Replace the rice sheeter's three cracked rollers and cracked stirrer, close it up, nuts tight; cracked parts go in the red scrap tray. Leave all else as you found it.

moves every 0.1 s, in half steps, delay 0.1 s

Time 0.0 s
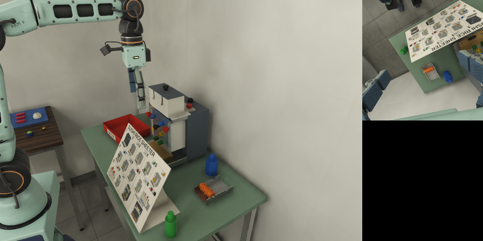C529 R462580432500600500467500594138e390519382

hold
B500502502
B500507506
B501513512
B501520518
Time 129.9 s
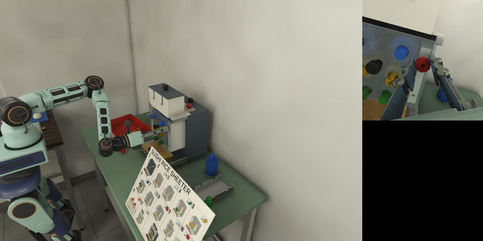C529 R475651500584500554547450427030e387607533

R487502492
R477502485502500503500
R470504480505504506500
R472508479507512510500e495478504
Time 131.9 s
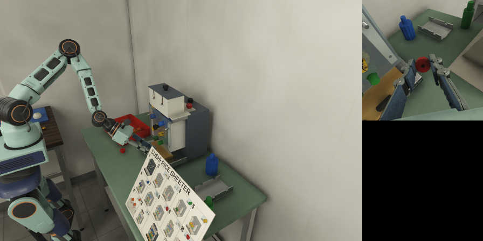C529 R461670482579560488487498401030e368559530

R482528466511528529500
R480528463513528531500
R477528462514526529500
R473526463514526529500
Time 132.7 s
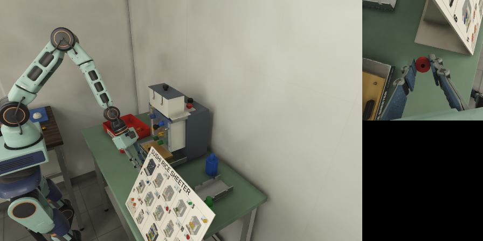C529 R451681467541589479450503413030e380544499

R458530464521524529500
R454530464522524526500e524506388
R451534467522524526500e520514399
R454538472521520525500e522524409
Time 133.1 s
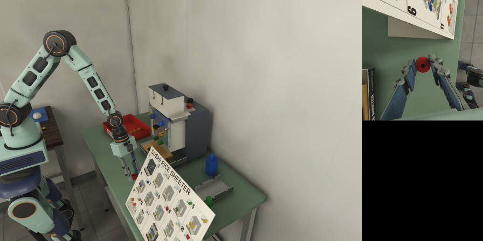C529 R440689458516598489433502426030e388544469

R458544474518518521500
R470552483513514515500
R480556490507508510500
R492546496504504505500
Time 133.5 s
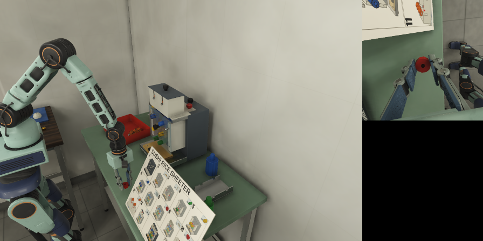C529 R433699454501600499424501434030e394551456

R498534497
R499520498
R500510500
hold
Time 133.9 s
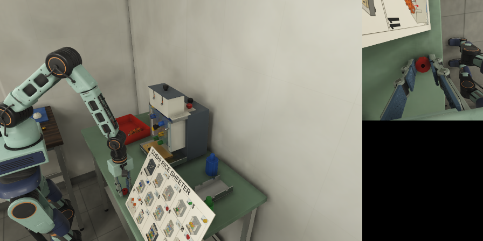C529 R432705453500600500424500435030e396555455

hold
R500500500
hold
hold
hold
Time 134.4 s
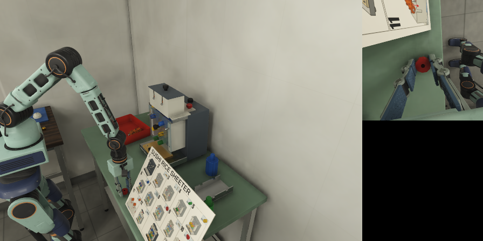C529 R432705453500600500424500435030e396555455

R500500500500500500516
hold
hold
hold
hold
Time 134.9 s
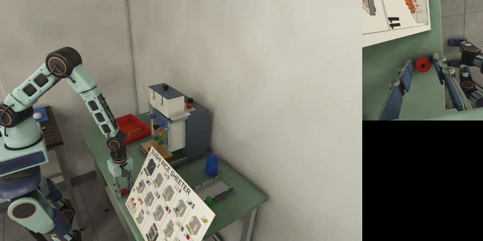C529 R432705453500600500424500435046e396555455

hold
R500498500
R500492500
R501480504499500498496
R504462512498500494500
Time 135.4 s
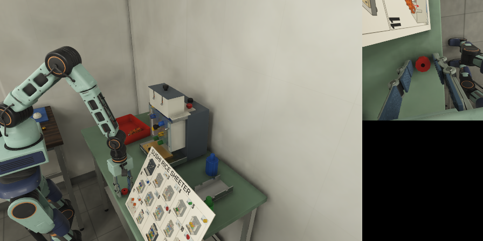C529 R432703454500600500424500435045e395553456

R509452523499502488500
R517452540500504480500
R524458557500504473500
R529464566501506467500
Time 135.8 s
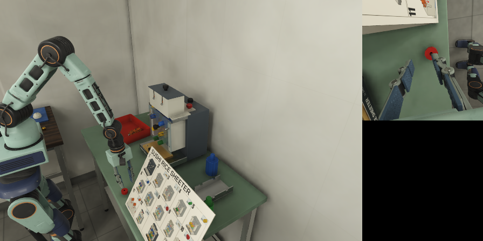C529 R435694460512599500423509437042e390546460

R531468569504506465500
R531470569508506464500
R530474567511504464500
R529474566514504465500
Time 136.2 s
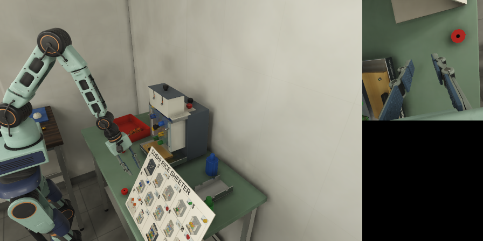C529 R442686477540591503427534441042e384540473

R525476561515502467500e502500499
R523476555518500467500e509506486
R521476549519500469500
R520478547522498469500
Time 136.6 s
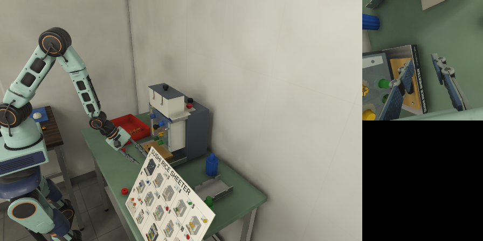C529 R447681489561578513437558448042e385541472

R518478544522496469500
R512476541523496471500
R510474537524494472500
R509474533524494472500
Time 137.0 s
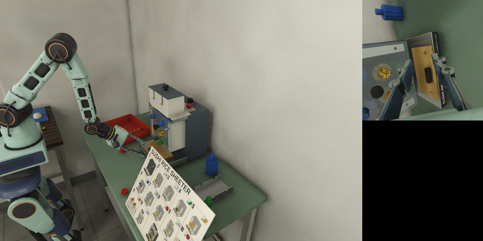C529 R450676497574562525451576456042e389545470

R508474531526494471500e543548471
R507472530526492471500e542554469
R506472528524492472500e539554472
R506470528525492474500e537556475
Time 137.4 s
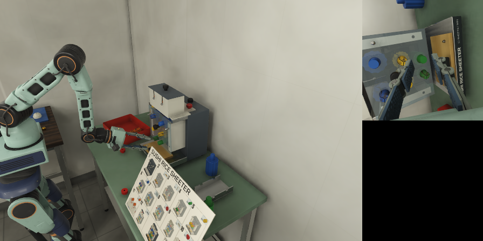C529 R452671504583540538471591470042e397555465

R506468528527490475500
R504466529528490474500
R507468532527490475500
R515470537525492479500
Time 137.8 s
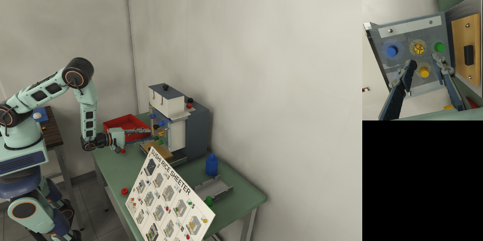C529 R453663511585512550492599490042e406569460

R523474538519492486500
R533484538513494491500
R537492533506498495500
R533498525
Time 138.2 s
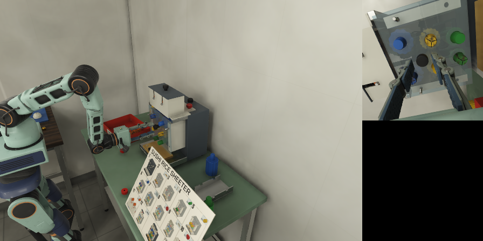C529 R458659518584500554500600500042e408573461

R522500516500500500500
R514500509
R508500504
hold
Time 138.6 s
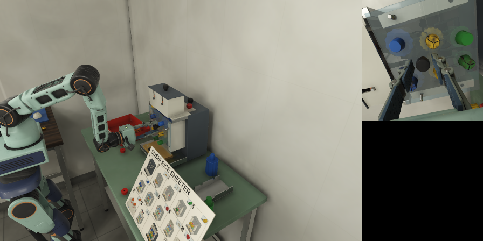C529 R463659521584500554500600500042e408574463

hold
R500500500500500500460
R500500500500500500460
R500500500500500500461
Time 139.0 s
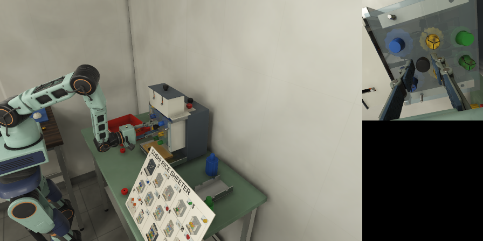C529 R463659521584500554500600500028e408573463

hold
hold
hold
hold
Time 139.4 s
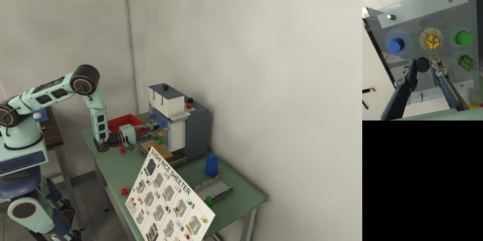C529 R463659521584500554500600500026e408573463

hold
R495498496
R490498493e500502490
R481498487e499502486
R473500483
R467500479500500500500
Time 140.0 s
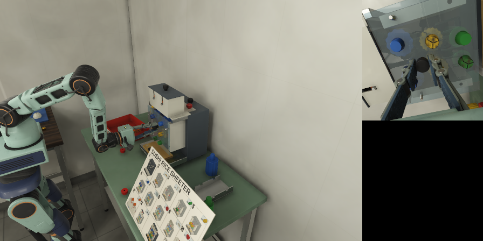C529 R460659519584500554499600500026e408574461

R467500475497500502500
R467502472492498509500
R469506471488498514500
R473510470484498522500
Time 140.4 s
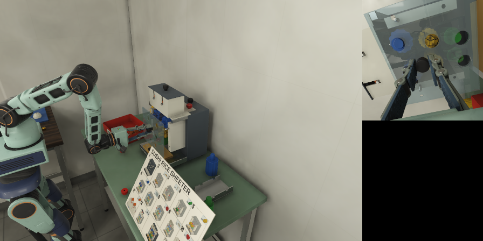C529 R453660514583507555494600495026e405568459

R476512471479498525500
R477512472477498527500
R477512475477500527500
R478514477479500528500
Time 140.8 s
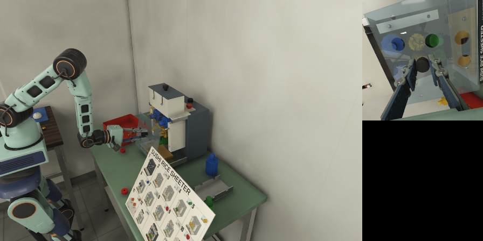C529 R448663507579531553475595480026e395551461

R479514475479500528500
R479514478479498528500
R480514483477498527500e444448512
R482514486477500527500e448458514
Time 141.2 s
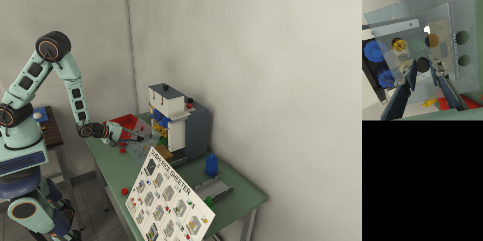C529 R443666503569556546456583465026e382539464

R482514489477502527500e453464517
R481514491477502527500e460470520
R479514495479500528500e468478521
R479516498479500528500e477484522
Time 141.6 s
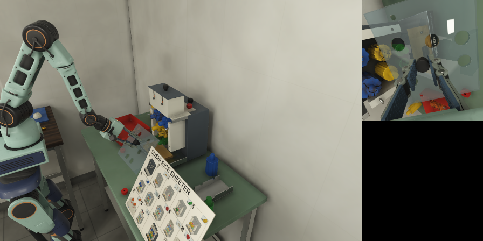C529 R439670500555576534440565453026e374532468

R476518498477502527500e483492525
R471520501477502527500e491496532
R469522505479502525500e499502536
R468526507479504525500e506508538
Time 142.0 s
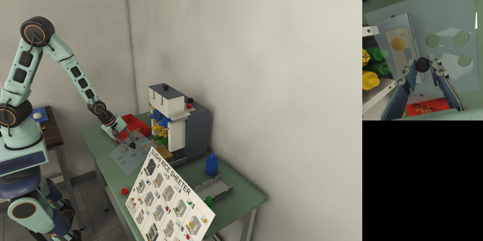C529 R434674501538591520428542444026e372531474

R465532503480506527500e516514538
R470542503483506530500
R480550497487506529500
R497562492490506527500
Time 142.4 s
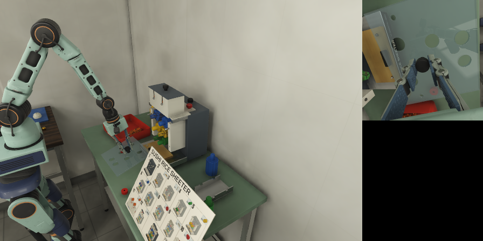C529 R427682501518598505420517443026e379537480

R508568491493506525500
R514566492497504517500
R514562495500504510500
R508546497
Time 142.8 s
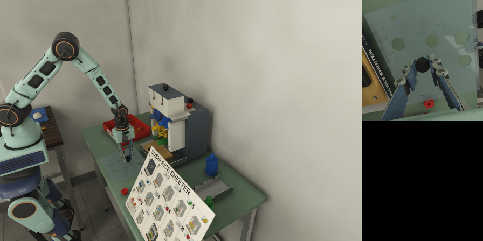C529 R429697500501600500416501446026e393550480

R503532498
R500516500500500500500
R500506500
hold
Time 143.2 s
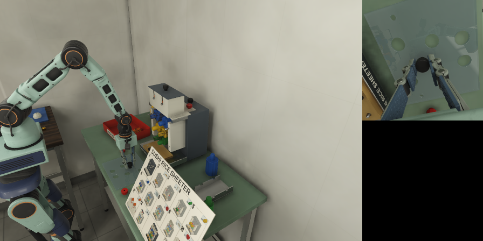C529 R430703499500600500415500447026e396554481

R500500500
hold
hold
R500500500500500500520
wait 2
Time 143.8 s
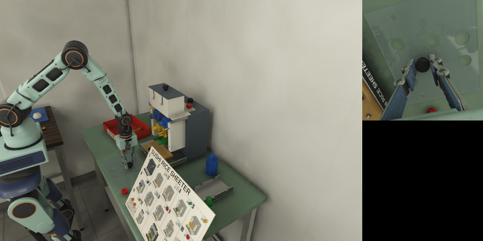C529 R430703499500600500415500447039e396554481

hold
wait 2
R500496500
R500486500
R501472502500500497500
